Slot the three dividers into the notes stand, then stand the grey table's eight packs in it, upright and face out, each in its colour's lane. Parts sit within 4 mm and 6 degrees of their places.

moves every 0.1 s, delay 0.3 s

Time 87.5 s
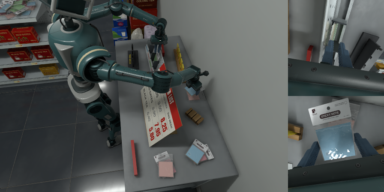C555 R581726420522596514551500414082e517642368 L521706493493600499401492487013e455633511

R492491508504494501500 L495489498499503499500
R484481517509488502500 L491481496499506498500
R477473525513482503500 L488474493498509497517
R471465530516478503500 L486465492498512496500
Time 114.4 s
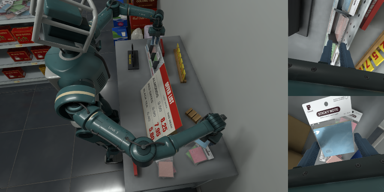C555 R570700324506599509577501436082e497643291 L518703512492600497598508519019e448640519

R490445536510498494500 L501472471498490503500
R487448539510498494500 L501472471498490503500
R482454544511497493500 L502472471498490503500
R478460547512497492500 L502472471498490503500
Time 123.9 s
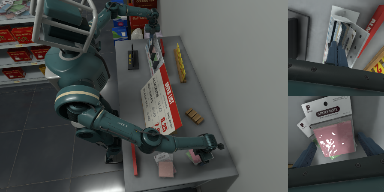C555 R574743315500600500527500404098e503663308 L511714538493600498599507514000e445644520

hold
hold
hold
hold
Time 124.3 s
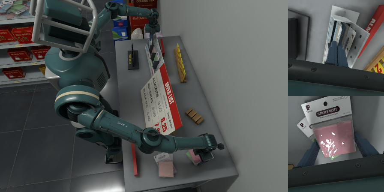C555 R574743315500600500527500404084e503663308 L511714538493600498599507514000e445644520

R500498501
R500494501
R500486500
R500478499
R500472500
R500470500
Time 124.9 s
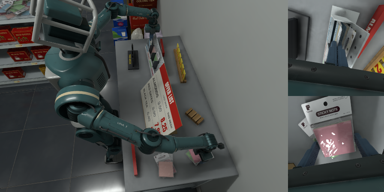C555 R574742315500600500527500404082e503662308 L511714538493600498599507514000e445644520

R500475500e499483492
R500482501
R500491500
hold
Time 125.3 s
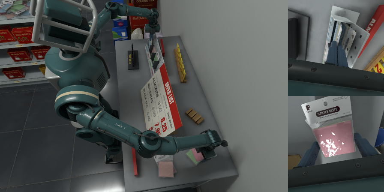C555 R574730315500600500527500404082e502656303 L511714538493600498599507514000e445644520

hold
hold
hold
hold
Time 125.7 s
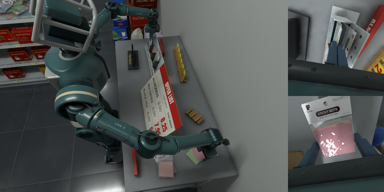C555 R574727315500600500527500404082e502653301 L511714538493600499599507514000e445643520

R500500501
hold
R500500501
hold
hold
L500502500500500500513
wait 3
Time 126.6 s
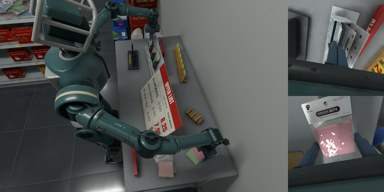C555 R574727315500600500527500404082e502653301 L511714538493600499599507514000e445643520

R500497501 L500497500
R500492502501499500500 L501493500
R499480505503497500500 L501488499500499500500
R497466508505495499500 L501482496500498500500
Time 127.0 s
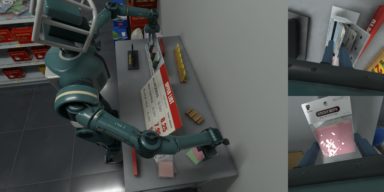C555 R574727315500600500527500404082e502653301 L511715538493600499599507514013e445644520

R496454511506493499500 L499477487499496501500
R496447513507493500500 L498474476498493501500
R495443516508492500500 L497474464498489502517
R492441518509491499500 L495475454497486503500
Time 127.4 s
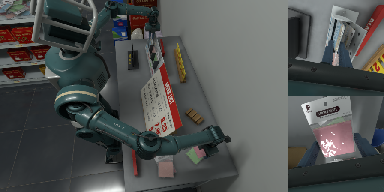C555 R574719317501600504531503405082e501649298 L512710538493600498599507515013e444642521

R489441520509489498500 L494476447497484503500
R486444522510489498500 L494476445497483503500
R483449525511488497500 L494477446497483503500e501491499
R480453527512488496500 L495479448496484503500e503490498
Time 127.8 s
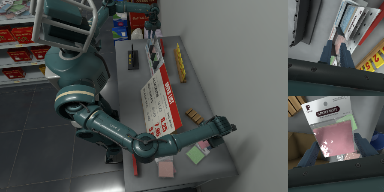C555 R571695323501599515542513410082e499641293 L510700524491599494595510529024e441639522

R474457532514486495500 L495479448496484503500
R467462537516485494500e485495482 L495478446496483503500
R462472540517484493500 L494477444496483503500
R460483541517484492500 L494477444496483503500
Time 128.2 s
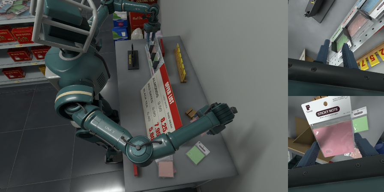C555 R564673334502595530557523421082e495635289 L508690501490599488585515550030e441636522

R458494541516485491500 L495479444497483503500
R456504542517485490500 L495481444497483503500
R455511542517486489500 L495482444496483503500
R456517540516487490500 L495483446496484503500e517487489
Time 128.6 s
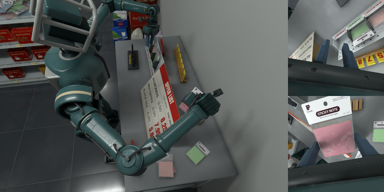C555 R550661350503586551576531443082e488635281 L506681479490598481570521568030e444632520

R458521538515489490500 L495483446496484503500e518484487
R460525536515490489500 L495483445497483503500
R462528535514491488500 L495483444497483503500
R462530534514491488500 L495483443496483503500
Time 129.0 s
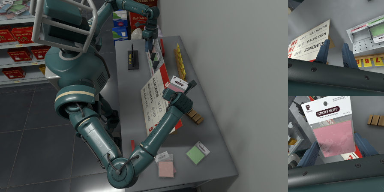C555 R534663365503574568588529464082e481642274 L504674458491596475553526580030e451628516

R464529533514492488500e496516499 L495484445496483503500
R468527530513493489500 L494484448497484503500e519480476
R473524525511495490500 L494489452497486502500e517480475
R477521522509496491500 L495496456497487502500
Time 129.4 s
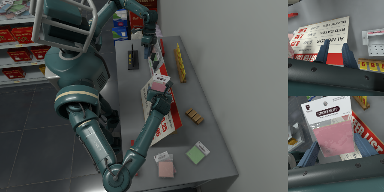C555 R515675381503556583597517484082e476649271 L502666432494595468529532590030e460621508

R482516517507497493500 L496506465498490502500
R488511511505497495500 L497515475499494501500
R494506506 L498520483
L499521488
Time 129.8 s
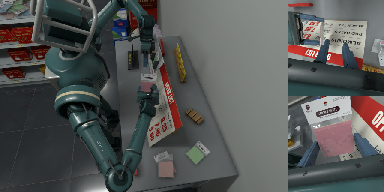C555 R503685392504542591600504494082e477655272 L500661411498593464508536593030e468613498

L500519492499500500500
L500516494
L500513496
L500509497
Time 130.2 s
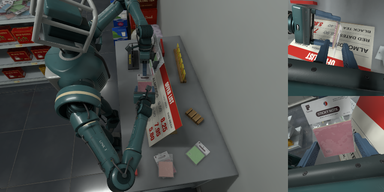C555 R500688396503538593600500497082e478658273 L499669403499593463503537593030e473614493

L500505498500500500470
hold
L500500500
hold
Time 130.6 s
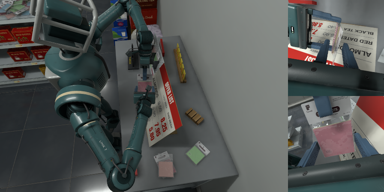C555 R500688396503538593600500497082e478658273 L499674401499593463503537593030e475616492

hold
hold
hold
hold
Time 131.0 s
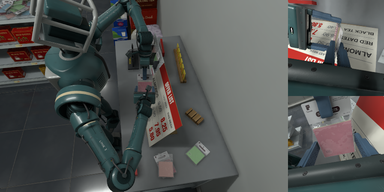C555 R500688396503538593600500497082e478658273 L499675401499593463503537593003e475616491

R500500500500500500516
hold
hold
hold
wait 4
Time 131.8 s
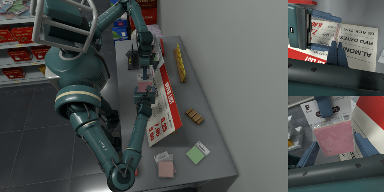C555 R500688396503538593600500497089e478658273 L499675401499593463503537593001e475616491

R500499498
R500497493
R503492486499501500500 L500501502500501499500
R509486479498502501500 L500502506501504499500
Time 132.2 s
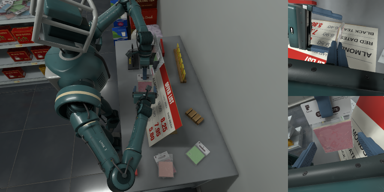C555 R500688396503538593600500497098e478658273 L499675401499593463503537593001e475616491

R519478475496503502500 L499505515502510498500
R530471472494504503500 L497509528503517497500
R538467471491506504500 L495513540504523495500
R543466470490507505500 L492515549504527495500e479514528
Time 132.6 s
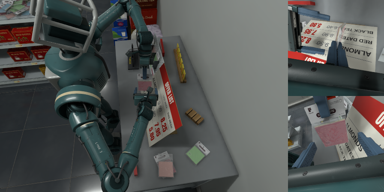C555 R502685390504539592600500495098e473656270 L499675402499593463505537593001e475617492

R546467469489508506500 L490516553505529494500e474513530
R548470468488509506500 L488517554505530494500e472514528
R549475466486509507500 L488517554505530494500
R550481464485510507500 L490516553505530494500
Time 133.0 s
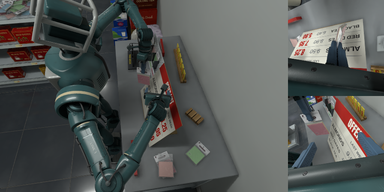C555 R519670376509551585599506486098e471649267 L496681420494595470540530587001e469622502

R551489461484511507500 L494516552506530494500
R551498459483512508500 L498517550506530494500
R549510458482513509500e522486519 L505517546506531494500
R546522458482513509500e520487519 L512517541506531494500
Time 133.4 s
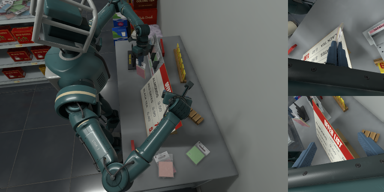C555 R539660361514568572595512471098e478644271 L492688442492598480575519563001e456629513

R541534459482513508500e519494519 L521516534506530494500e497503502
R535544461482513508500 L528516527505529494500
R528552466483512508500 L531512518504525495500
R523557469484510507500 L528510511504519496500
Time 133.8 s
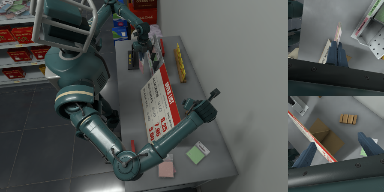C555 R556663346515583554587515454098e486638279 L493694459493599490595509531001e447634519

R518559473485509506500 L523506505503513497500
R513561476487509505500 L515504502501508498500
R509560479488508505500 L508502501500505499500
R507557482490507505500
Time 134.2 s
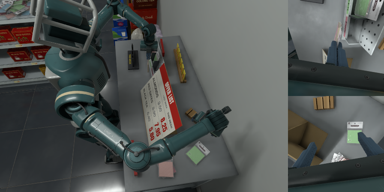C555 R569686330510595528576511435098e493640286 L506700468499600499600501494001e451635517

R505552485491506504500 L501500500
R503548487492505503500
R502544489493504502500
R502539490494504502500
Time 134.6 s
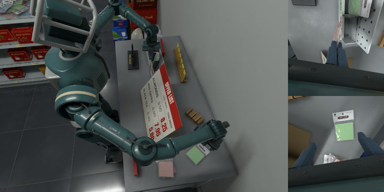C555 R573710322505599512567506426098e498647293 L509701468499600499599501487001e453635516

R501531492495503502500
R501521495496502501500
R500512498498501501500
R500504499
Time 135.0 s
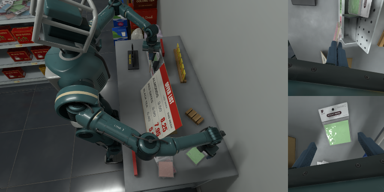C555 R574727317501600503562501422098e501655300 L509701468500600499599500488001e453635516

hold
hold
R499503499 L503501501
R498507499 L506502502
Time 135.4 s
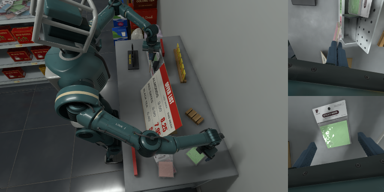C555 R574732316500600500561500421098e502658303 L509701468499600499599500488001e453635516

R497514498 L510504503501500500500
R496518498 L514506504
R496519498500500499500 L516508505501499500500
R496518498 L516509505500497499500
R498515499 L515510504500494499500
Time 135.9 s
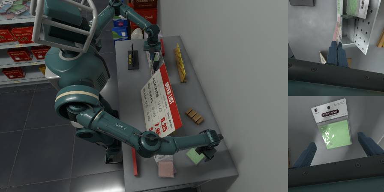C555 R573734316500600500561500421098e502659303 L512702469500600500599500488001e454635515

R499513500 L513511503500490500500
R500510500 L512514501500486501500
R500506499 L511515500500484501500e510501493
R500503500 L508516500500488503500e510503493
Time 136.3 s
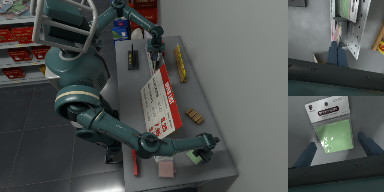C555 R572742315500600500561500421098e501662303 L518705471500600500600500492001e458637513

L506514501500493504500e510506493
L503513500500497504500e508506494
L502510500
L501506500500500501500
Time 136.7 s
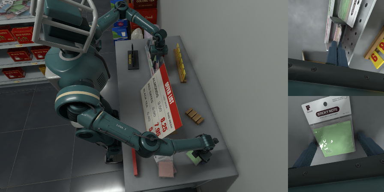C555 R572745315501600500561500421098e501664305 L522711471498600500599502510001e463638510

L500503500
hold
hold
R500500500500500500470
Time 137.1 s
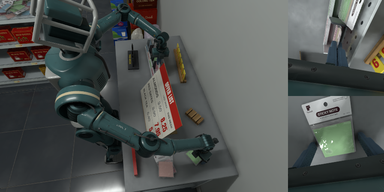C555 R572745315501600500561500421098e501664305 L524716471493600500599507514001e466640508

hold
hold
hold
hold
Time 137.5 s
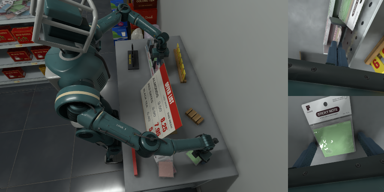C555 R572745315501600500561500421098e501664305 L524716471493600500599507514001e466641508

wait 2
R500498500
R500494500
R500486500
R500478499
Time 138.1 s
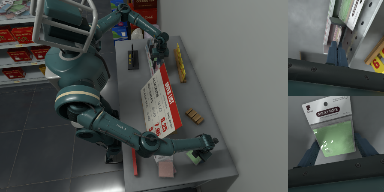C555 R572745315501600500561500421082e501664305 L524716471493600500599507514001e466641508

R500472499
R500470500
R500475500
R499482500
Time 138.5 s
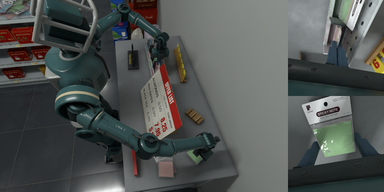C555 R572738315501600500561499421082e501661302 L524716471493600500599507514001e466641508

R499491500
hold
hold
hold
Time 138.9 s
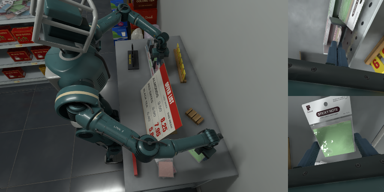C555 R571729315501600500561499421082e500656298 L524716471493600500599507514001e466641508

L500500500500500500513
hold
hold
hold
R501496501e501495501 L500498500
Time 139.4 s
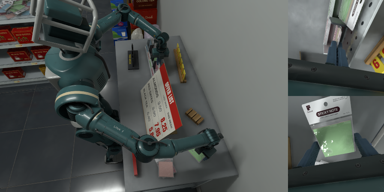C555 R571729315501600500561500421082e500656298 L524716471493600500599507514006e466641508

R501490503501499500500e500492499 L500494500
R501479507503497499500 L500488500
R500468510505496498500 L501481499499499500500
R501455514507496496500 L501473496499497501500
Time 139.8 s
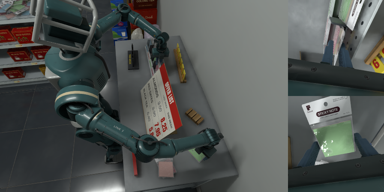C555 R572728315501600500561500421082e500655298 L524716471493600500599507514014e466640508

R500446519508495496500 L500468492499494501500
R499441522509493496500 L499464487499492501500
R497440524510492495500 L499462482498489502500
R494442526511492495500 L498462480498487503517
